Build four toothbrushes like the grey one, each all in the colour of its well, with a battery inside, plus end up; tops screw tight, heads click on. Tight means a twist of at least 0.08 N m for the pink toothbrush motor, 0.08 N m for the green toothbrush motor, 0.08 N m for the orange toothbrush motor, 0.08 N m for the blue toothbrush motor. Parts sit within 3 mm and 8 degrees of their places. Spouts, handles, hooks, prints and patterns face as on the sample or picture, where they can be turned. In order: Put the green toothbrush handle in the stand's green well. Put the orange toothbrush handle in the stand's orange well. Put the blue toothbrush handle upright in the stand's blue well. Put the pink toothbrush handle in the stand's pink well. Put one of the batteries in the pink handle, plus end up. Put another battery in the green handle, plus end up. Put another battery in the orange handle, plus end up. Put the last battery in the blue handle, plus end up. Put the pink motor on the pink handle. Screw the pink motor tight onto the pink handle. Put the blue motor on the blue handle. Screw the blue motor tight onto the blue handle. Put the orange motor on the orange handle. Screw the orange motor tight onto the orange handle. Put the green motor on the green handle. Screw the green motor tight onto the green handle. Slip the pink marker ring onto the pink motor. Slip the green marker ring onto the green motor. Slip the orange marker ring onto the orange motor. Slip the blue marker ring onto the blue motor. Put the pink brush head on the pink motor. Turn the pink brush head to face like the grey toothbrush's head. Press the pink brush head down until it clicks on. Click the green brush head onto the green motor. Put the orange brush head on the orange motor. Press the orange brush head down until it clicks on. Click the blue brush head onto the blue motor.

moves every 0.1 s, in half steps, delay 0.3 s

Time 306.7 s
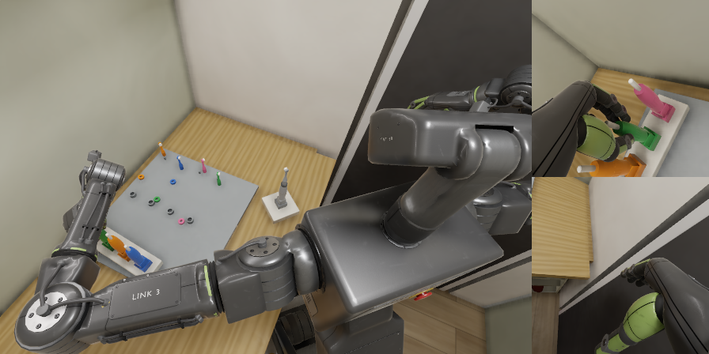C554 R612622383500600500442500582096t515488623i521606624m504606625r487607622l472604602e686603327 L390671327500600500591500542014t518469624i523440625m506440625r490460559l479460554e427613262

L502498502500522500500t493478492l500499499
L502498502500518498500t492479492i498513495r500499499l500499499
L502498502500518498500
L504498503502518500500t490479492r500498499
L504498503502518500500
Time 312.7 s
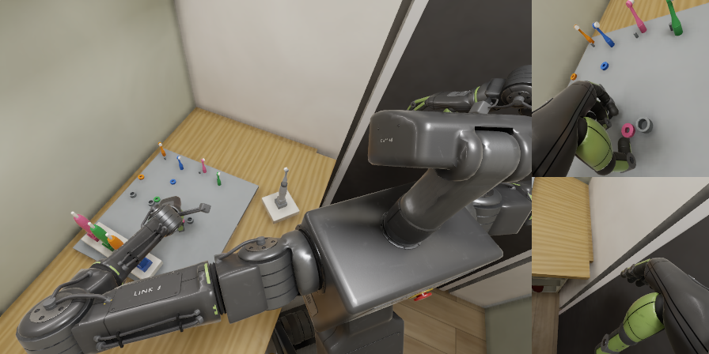C554 R612622383500600500442500582096t515488623i521606624m504606625r487607622l472604602e686604327 L437700351500600500535500406021t516478607i517428607m506456574r490460566l479461559e427616262

hold
L498512500t501495500i501505501
L498524500500498498500
L500528500i501505500
L500524500i500506500
L500516500t500499500i500506500
Lt500498500i500505500
Lt500497500i501505500
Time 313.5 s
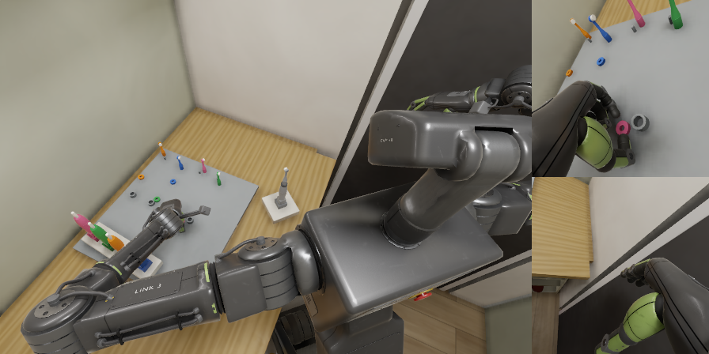C554 R612622383500600500442500582096t515488623i521606624m504606625r487607622l472604602e686604327 L436705351501600500536500407013t517473607i518434608m506456574r490460566l479461559e427619264

Lt500496500i500505500
Lt500500499i500501499
Lt501498498i501503498m500500499r500500499l500500499
Lt501495497i501505497m500500497r500500497l501500497
hold
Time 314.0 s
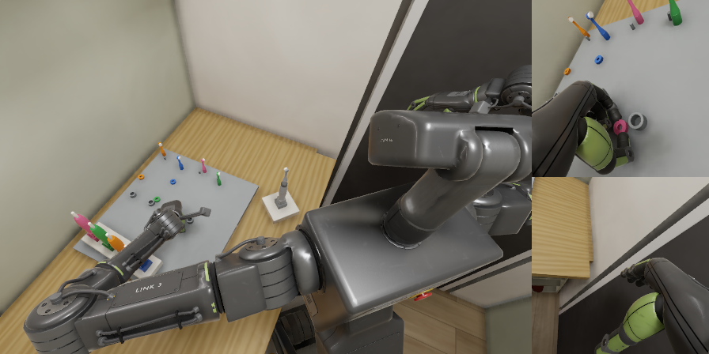C554 R612622383500600500442500582096t515488623i521606624m504606625r487607622l472604602e686604327 L437706351501600500536500407009t517471607i518439608m506456574r490460566l479461559e427619264

Lt500494498i501507498m500500497r500500497
Lm500500497r500500497l501500497
L498494500i501507497m500500497
L498470502500502500500m500500497r500500497
L496440501500504500500m500500497r499500497l500500498
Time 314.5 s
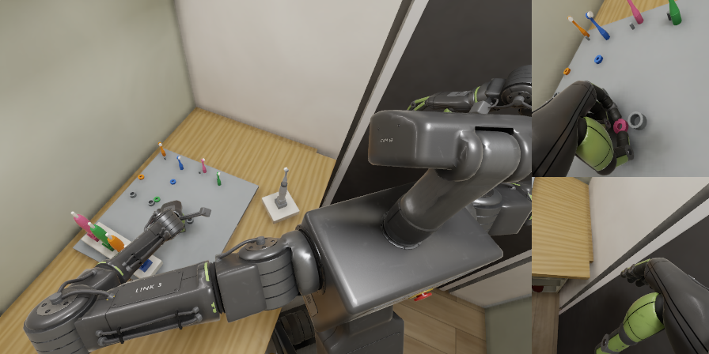C554 R612622383500600500442500582096t515488623i521606624m504606625r487607622l472604602e686604327 L437706351501600500536500407007t518470607i518439608m506456570r491460562l479461556e427619264

L484410497500508500500
L471392493500512500500m500500497r500499497l500499498
L448390486500514500500e520452449
Re500500500 L428402480500514500500e521462455
L408420477500512500500m500499498r499499499l500499499
